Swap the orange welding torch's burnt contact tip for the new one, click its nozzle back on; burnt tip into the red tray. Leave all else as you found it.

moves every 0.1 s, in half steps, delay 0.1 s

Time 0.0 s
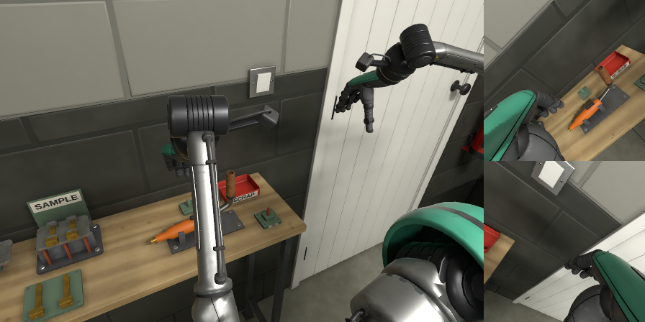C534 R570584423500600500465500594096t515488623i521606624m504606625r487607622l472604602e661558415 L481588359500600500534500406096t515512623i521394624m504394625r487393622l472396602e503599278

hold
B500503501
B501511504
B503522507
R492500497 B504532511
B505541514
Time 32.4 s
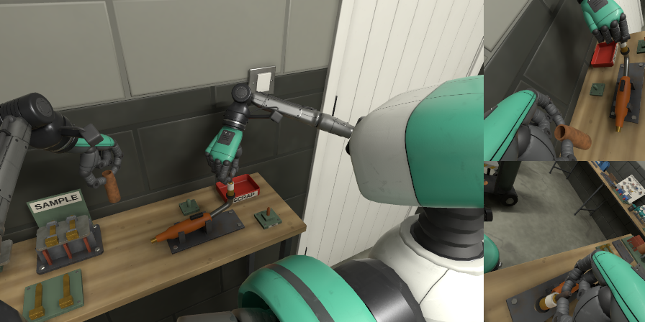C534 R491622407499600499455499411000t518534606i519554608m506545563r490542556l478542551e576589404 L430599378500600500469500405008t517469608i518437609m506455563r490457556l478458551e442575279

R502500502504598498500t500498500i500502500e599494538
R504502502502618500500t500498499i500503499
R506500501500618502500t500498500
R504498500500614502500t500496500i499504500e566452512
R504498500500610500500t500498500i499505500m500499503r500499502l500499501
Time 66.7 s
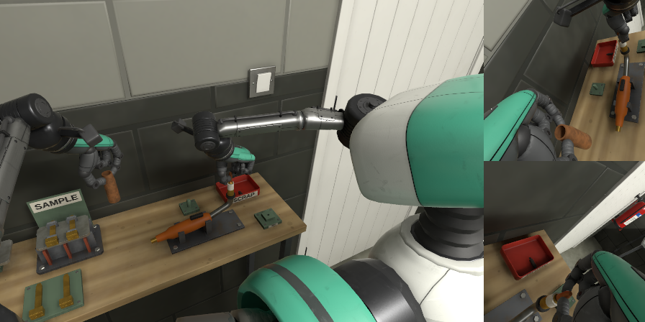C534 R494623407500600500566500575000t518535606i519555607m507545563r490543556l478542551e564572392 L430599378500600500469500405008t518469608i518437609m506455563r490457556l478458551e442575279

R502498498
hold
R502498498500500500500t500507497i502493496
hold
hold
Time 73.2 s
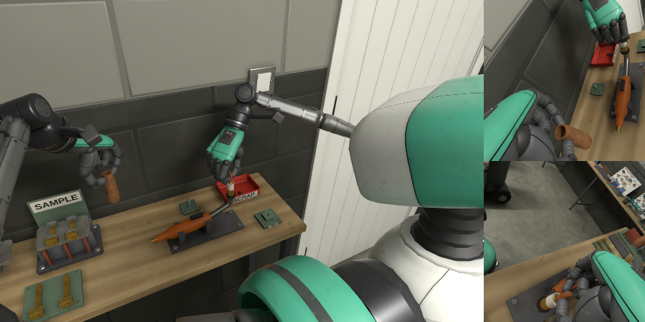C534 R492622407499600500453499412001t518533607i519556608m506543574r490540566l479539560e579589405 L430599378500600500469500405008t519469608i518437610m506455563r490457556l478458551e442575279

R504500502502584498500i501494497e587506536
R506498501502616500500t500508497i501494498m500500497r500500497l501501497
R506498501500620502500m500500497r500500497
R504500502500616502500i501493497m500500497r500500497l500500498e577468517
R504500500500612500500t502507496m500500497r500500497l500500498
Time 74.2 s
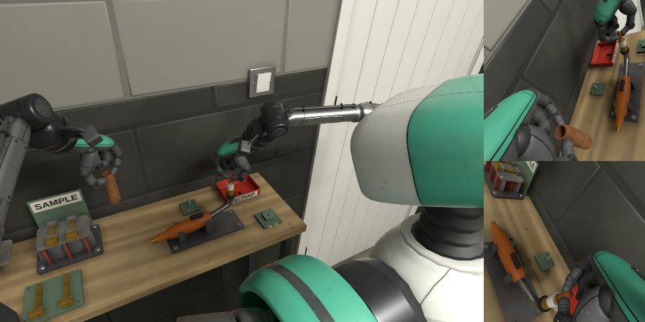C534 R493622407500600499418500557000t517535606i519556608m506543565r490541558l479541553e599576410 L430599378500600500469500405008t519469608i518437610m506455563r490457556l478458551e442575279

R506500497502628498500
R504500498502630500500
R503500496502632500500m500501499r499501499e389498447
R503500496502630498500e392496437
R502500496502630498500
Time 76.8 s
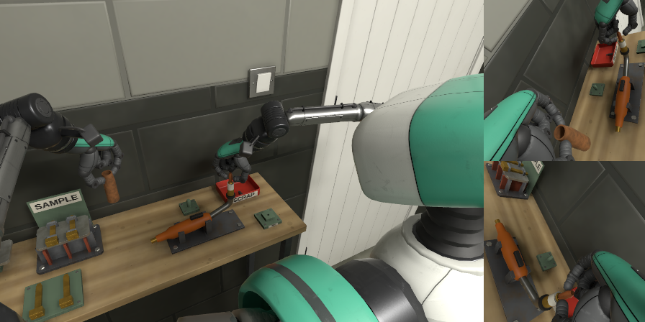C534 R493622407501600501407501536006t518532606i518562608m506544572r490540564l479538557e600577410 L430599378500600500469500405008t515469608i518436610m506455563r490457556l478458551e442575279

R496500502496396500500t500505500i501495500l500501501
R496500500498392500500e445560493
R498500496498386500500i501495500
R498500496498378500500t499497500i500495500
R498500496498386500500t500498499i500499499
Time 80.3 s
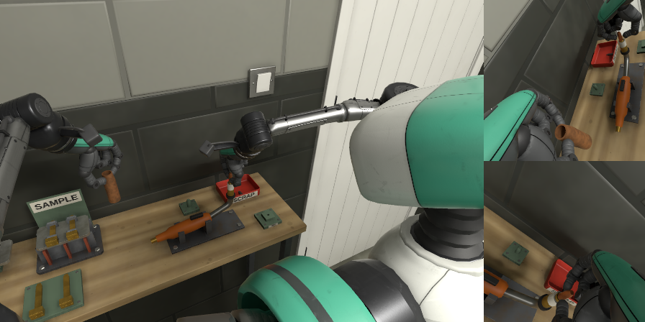C534 R493623407501600500447501585005t518532606i518562608m507543570r490540561l478540555e590571407 L430598378500600500469500405008t519469608i518437609m506455563r490457556l478458551e442575279

R496498502498384502500r500500502l500500502
R498502502498390502500r500500502
R496500502498396502500m499500501r500500502
R496500500498396500500t500505500i501495500r500500503l501500501
R496500498498392500500m500500501r500500502e449558494
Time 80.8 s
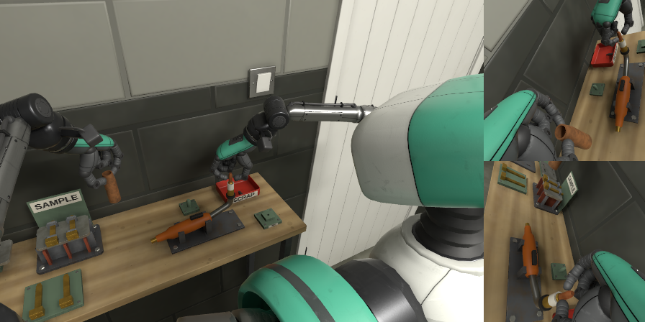C534 R493622407500600501400500503006t518532606i518562608m506544574r490540564l478539559e601581411 L430599378500600500469500405008t519469608i518437609m506455563r490457556l478458551e442575279

R498500498498386500500i501495500
R498502498498380500500t500497500i500495500
R498500496498384500500t500497499i500499499
R500500496498420498500t500501498i500496497m500500499r500500499l500500499
R502498498498474498500t500506497i501495496m500500497r500500497l500500497
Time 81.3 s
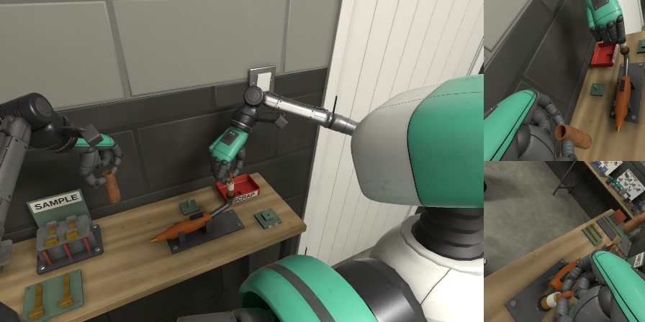C534 R492622407499600501441500419002t518533606i519556609m506544574r490540566l479539559e582590406 L430598378500600500469500405008t519469608i518437609m506455563r490457556l478458551e442575279

R502498502502544498500t500508497i501494497e545502519
R504500502502596500500t500505498i501495498m500500497r500500497l501500497
R504500502502618500500t500504499i500496499m500500497r500500497e611492537
R504500502500620500500t501505498i501495498m500500497l501501498
R504500502500616502500i501494497m500500497r500500497l500500498 Lt501473481
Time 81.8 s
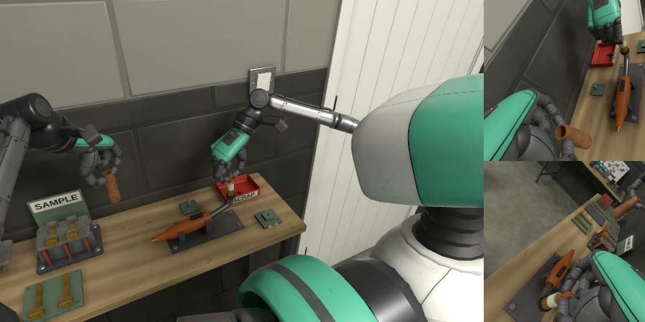C534 R492622407500600501416501446000t517535606i519556608m507544570r490540562l479539556e592590409 L430598378500600500469500405008t519469608i518437609m506455563r490457556l478458551e442574279

R504500502500612502500t501506497i501493496m500500497l500500498
R504500500500608502500t501507497i501492496m500500497r500501497l500500498e518438498
R504500500500608502500m500500497l500501498
R506500499502610500500m500500497
R506500499502618500500m500501498r500501499l500501499e439458479
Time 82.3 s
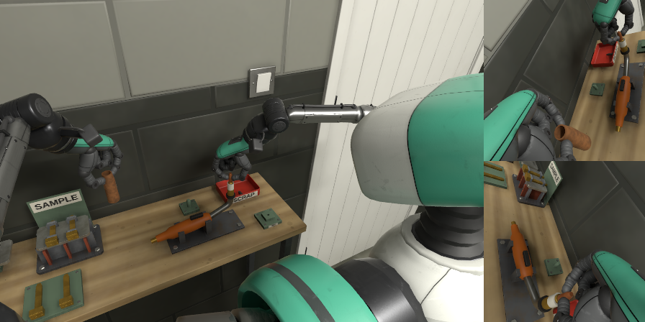C534 R493622407500600500407500537000t517536606i518556608m507544565r490541558l479540552e600578411 L430599378500600500469500405008t516469608i518436610m506455563r490457556l478458551e442574279

R506500497502626500500l500501499
R506500497502630500500e403472461
R506500497502630500500i502492495m500501499r499501499
R506500497502630498500e388496443
R503500496502630498500e391504435
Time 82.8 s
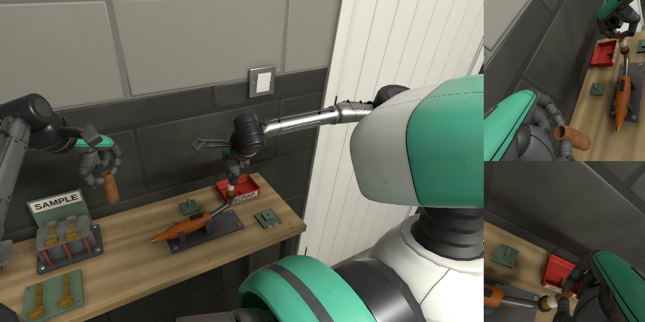C534 R493623407499600499486500599000t518536606i519556608m507545563r490542557l478541551e581571403 L430599378500600500469500405008t516469608i518436610m506455563r490457556l478458551e442575279

R503500496502630498500e399510428
R503500496500618500500e412498426
R502498496500574500500
hold
R502498498500504500500
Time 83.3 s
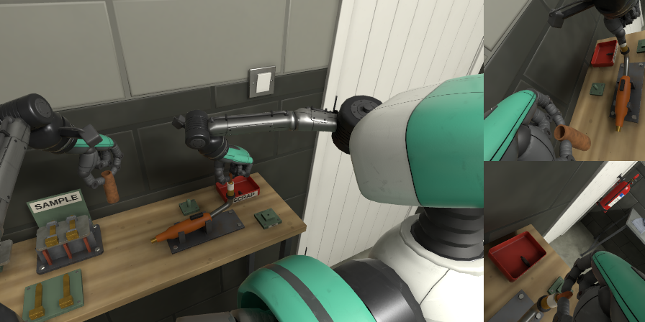C534 R493623407500600500575500566000t518535606i520556607m507546562r490542556l478541551e559571387 L430599378500600500469500405008t516469608i518436610m506455563r490457556l478458551e442575279

hold
hold
R502498498500500500500
hold
Lt505473482
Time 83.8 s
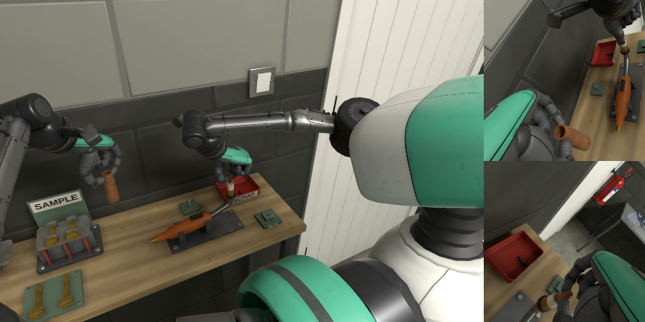C534 R493623407500600500577500564000t518535606i520555608m507546562r490542556l478541551e558572387 L430599378500600500469500405008t516469608i518436610m506455563r490457556l478458551e442575279

hold
hold
R502498498500504500500t501504498i500496498
R502498498500500500500t500501500i500499500
R502500500500456500500t500499500i500501500e532494530
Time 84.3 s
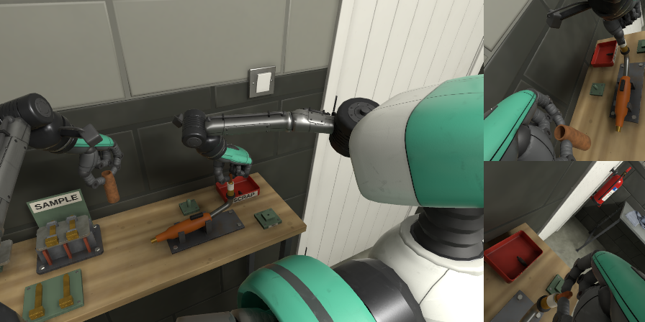C534 R493623407501600500578500562000t518535606i519555608m507546562r490542556l478541551e558572386 L430599378500600500469500405008t516469608i518436610m506455563r490457556l478458551e442575279

R502500502500406502500t499498500i500502500
R502500502500376502500t500497500i500502500e596484575
R502496502500370502500t500497501i500503500e601496572 Le498504502
R500498502500370500500t500498500
R498496502500370500500t500500499i500502500m500500501
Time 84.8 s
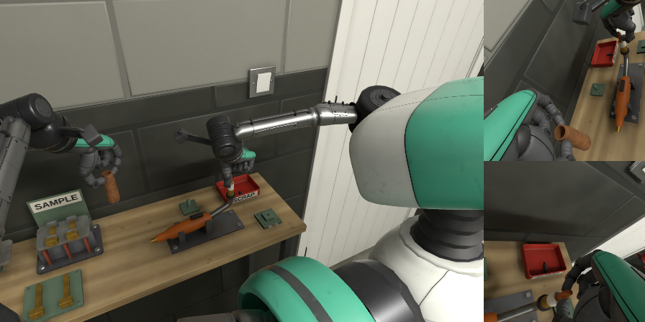C534 R494623407501600500517500599005t518532606i519559608m507546562r490542556l478541551e573569399 L430599378500600500469500405008t516469608i518436610m506455563r490457556l478458551e442576279

R498500500498368500500t500501500i499502500m500499505r500498503l501498503e608514547
R498498502498370502500i499502500m500498507r500498506l500498505 Le502496498
R498498502498376502500m500498507r500499505l500499504
R498498502498382502500m500500506r500500502l500500502
R496498500498388502500m500500504r500500502l501500502
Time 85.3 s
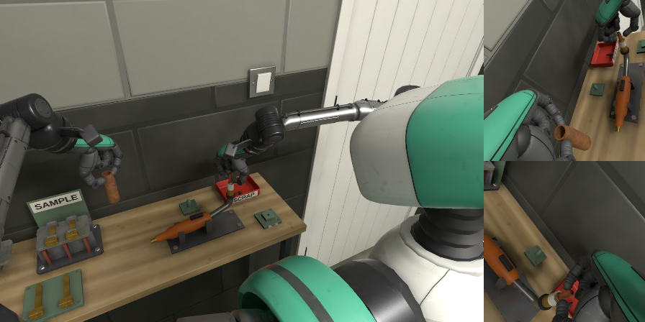C534 R493623407501600500419501559005t518532607i518562608m507543569r490540561l478540555e597574409 L430598378500600500469500405008t516469608i518436610m506455563r490457556l478458551e442575279

R496500502498394502500m500500503
R496500502498394502500t500504500i500496500r500500504l501499504
R496500500498392502500t500505500i500495500
R496498498498388500500i500495500l500500502e430550486
R498500498498382500500t500497500i501495500
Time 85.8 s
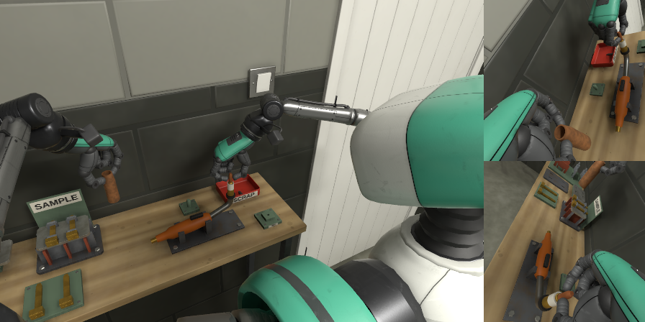C534 R492623407501600501405501470001t518535607i518559608m507543574r490540565l479539559e598586411 L430599378500600500469500405008t516469608i518436610m506455563r490457556l478458551e442575279

R498500496498380500500t500498499i500499499
R498498496498412500500t500502498i501497498m500500499r500500499l500500499
Rt500506497i501494496m500500497r500500497l501500497
R502498502500530498500t500507496i501494496
R504500502502588498500i501495497m500500497r500500497l501501497e589502538
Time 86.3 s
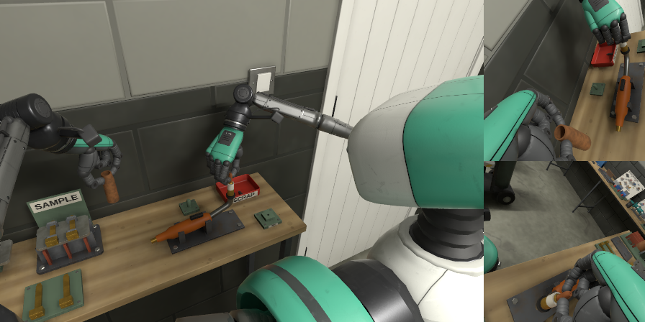C534 R492623407499600500454499411000t518534606i519555607m507543573r490540565l479539559e577590404 L430599378500600500469500405008t516469608i518436610m506455563r490457556l478458551e442575279

R504500503502618500500t501508496i501494497m500500497r500500497l501500497
R506500501502620502500t501507497i501493497m500500497l500500498
R506500499500616502500m500500497r500500497l500500498 Lt505473481
R506500499500612502500m500500497l500500498e551454508
R506500499500610502500m500500497r500501497l500501498
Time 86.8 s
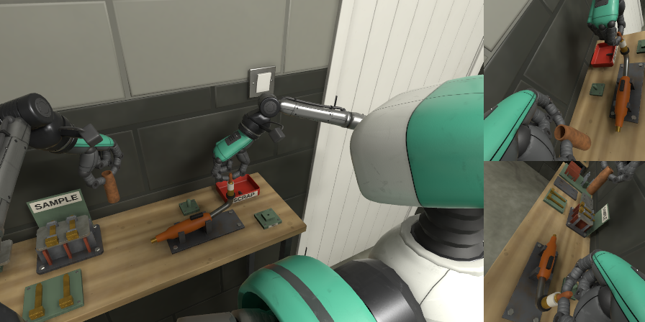C534 R492623407501600500402501478000t517535606i519556607m507543568r490540560l479539554e598588411 L430599378500600500469500405008t517469608i518436610m506455563r490457556l478458551e442575279

R506500497500608502500e499434492
R506500497500610500500m500501498r500501498l500501498
R505500495502616500500
R503500496502624500500
R503500496502628500500m500501499r500501499l500501499e405470463
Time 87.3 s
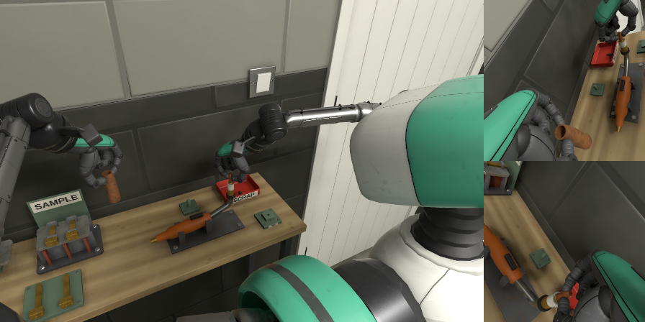C534 R493623407500600499425501567000t517536606i519556608m507544564r490541557l478541551e596575409 L430599378500600500469500405008t519469608i518437610m506455563r490457556l478458551e442575279

R503500496502630500500
R503500496502630498500e389494445
R502500496502630498500e392502437
R502500496502630498500
R501500494502626498500t501505497i501494497r500501500e404500419
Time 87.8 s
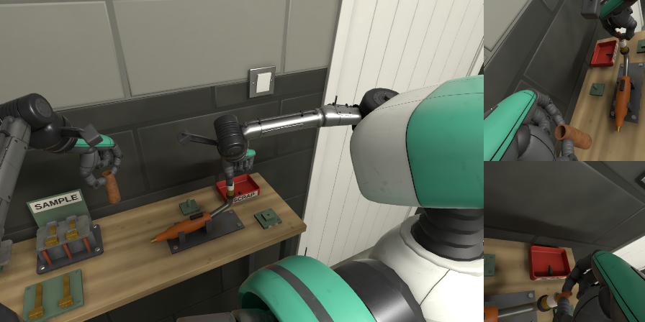C534 R494623407500600499526501597000t518535606i519556607m507545563r490542556l478542551e572571398 L430599378500600500469500405008t519469608i518437610m506455563r490457556l478458551e442575279

R500498496502592498500t500502499i500498499e431490430
R500496498502544500500t500500501i500501500r500499500 Le500500500
R502500500500474500500t500499500i500501500r500499500e518498518
R502498502500414502500t500498500i500502500
R502500504500378502500t500497500i500502500e590490574 Le500500500
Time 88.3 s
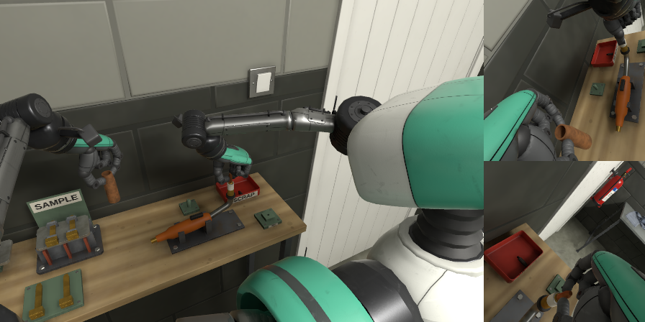C534 R493623407501600500573500568002t518534606i519557608m507545563r490542556l478542550e560570387 L430598378500600500469501405008t519469608i518437610m506455563r490457556l478458551e442575279

R502496504500370500500t500497500i500503500e601494572
R500498502500372500500t500499500i499503500m500499502r500500501l500499501
R498500500500372500500m500499505r500498503l500499503
R498498502498370500500i500502500m500498507r500499506l501498506
R500500502498370500500i500501500m499499507r500499504e602528540
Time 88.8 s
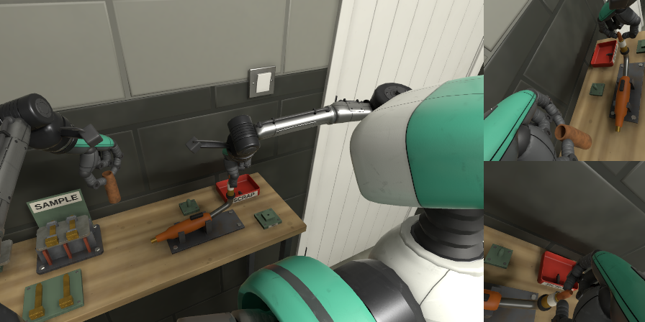C534 R493623407501600500474500597006t518532606i518561608m507544565r490541557l478541552e583570404 L430599378500600500469500405008t519469608i518437610m506455563r490457556l478458551e442575279

R500500502498376502500m499500505l500500502
R498498502498384502500m500500503r500500502l500500502
R496500502498390502500m500500502e536542514
R494500503498394502500r500500502
R496500502498394500500t500503500i500497500r500500503l501500502
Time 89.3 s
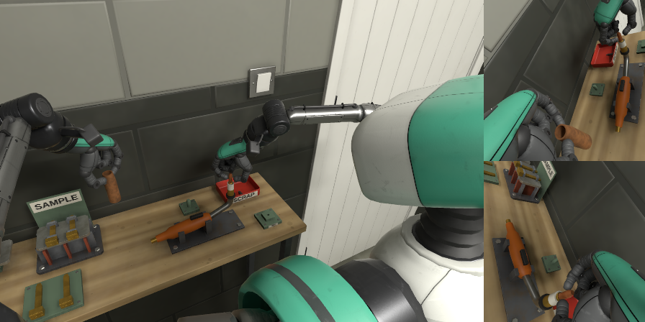C534 R493623407501600501403501526006t518532606i518562608m506543573r490540563l478539557e601578411 L430599378500600500469500405008t519469608i518437610m506455563r490457556l478458551e442575279

R496500500496392500500t500505500i500495500
R498500498496390500500
R496500498498382500500i501495500
R496500497498378500500t500497500i501495500
R497500494498408500500t500498500i500498499
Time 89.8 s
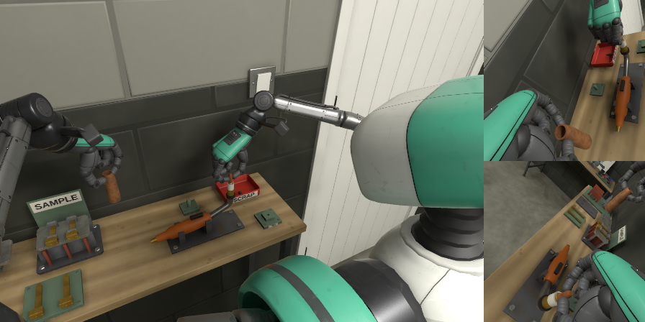C534 R492622407500600501422500437000t518536606i518558608m506543574r490540566l479539559e590589409 L430598378500600500469500405008t519469608i518437610m506455563r490457556l478458551e442575279

R500500496498452498500t500502498i500497497m500500499r500500499l500500499
R502500500500484498500t501508496i501496496m500500497r500500497l500500497
Ri501495497
Rt500508497i501494498m500500497r500500497l501500497
R502498500502500500500m500500497r499500497
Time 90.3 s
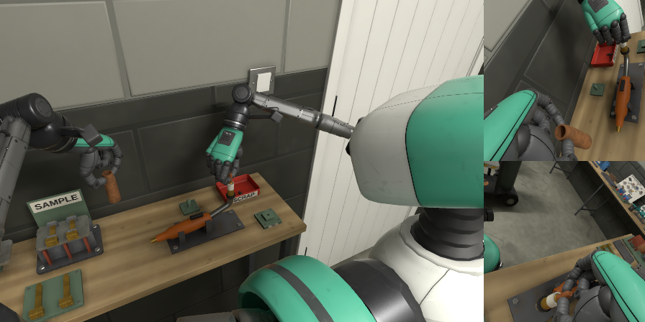C534 R492623407500600499456499410000t518535605i519556607m506543571r491540563l479539557e576589403 L430599378500600500469500405008t519469608i518437610m506455563r490457556l478458551e442575279

Rm500500497l500500498
Rm500500497r500500497l500500498
R500500500500518500500t501509495i501493496m500500497l500500498
R502502502502564498500t502514492i503489493m500500497r500501497l500501498e568504532
R502500502502602500500i503488493
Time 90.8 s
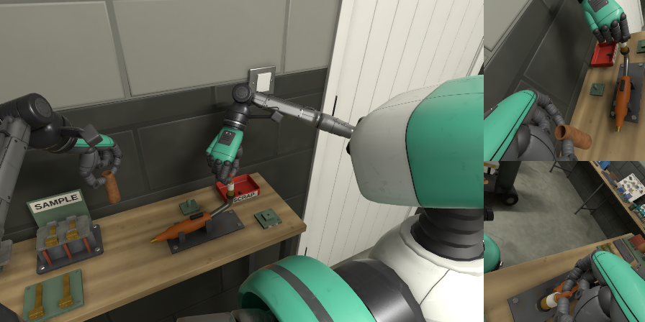C534 R492623407500600500453500412000t518535606i519555608m506543567r490540559l479539554e577589404 L430599378500600500469500405008t519469608i518437609m506455563r490457556l478458551e442575279

R504500502500618500500t502515492i503487493m500501498l500501499
R506500501500616502500t503519489i504484490r500501499l500501499e591472523
R506500499500612502500t503521486i504481487l500501499
R506500497500608502500t504524484i505478484m500501499r500501499
R506502497500608500500t504526481i506476481r499501499e514464498
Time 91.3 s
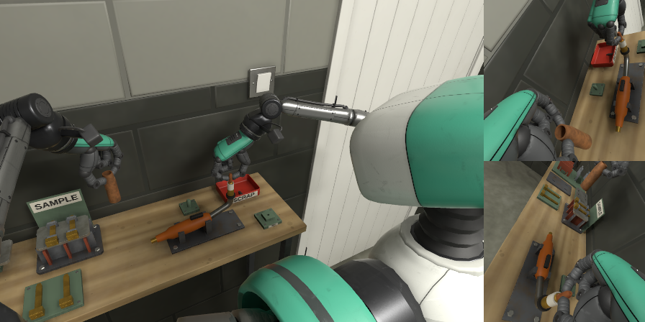C534 R492623407500600500401500485000t517536606i519556608m506544564r490542557l478541552e599585411 L430599378500600500469500405008t519469608i518437610m506455563r490457556l478458551e442575279

R506502497500610500500t505527479i506475479r499501499e483474494
R504502498502602500500
R504500500502584500500t507527478
R504500500502568498500 Lt501473482
R504500500500560498500
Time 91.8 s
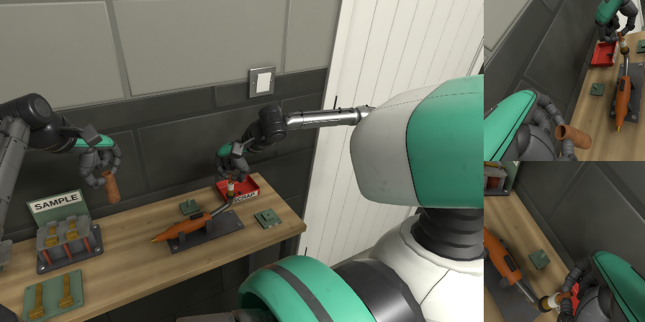C534 R493623407499600500424499565000t513537606i519556608m506545563r489542556l478542551e597578410 L430599378500600500469500405008t519469608i518437610m506455563r490457556l478458551e442575279

R502498500500490500500
hold
hold
hold
hold
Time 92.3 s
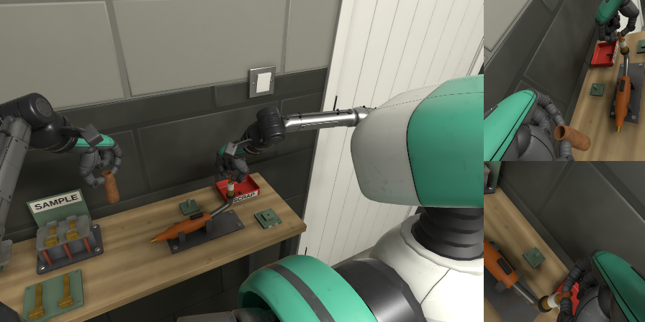C534 R493623407498600500428499569000t514537606i519556608m506545563r489542556l478542551e596578410 L430599378500600500469500405008t515469608i518436610m506455563r490457556l478458551e442575279

R502500500500518500500t509525480i506475480m500500499r500501499l500501499e489488495
R504498500500536500500t509522484i505479484m500501497r500501498l500501498
R504498500500546500500t509518487i504482488
R504500498500548498500t509517488m500500499r500501499
R502498496500548498500t508520485i504481486m500500501r500501500
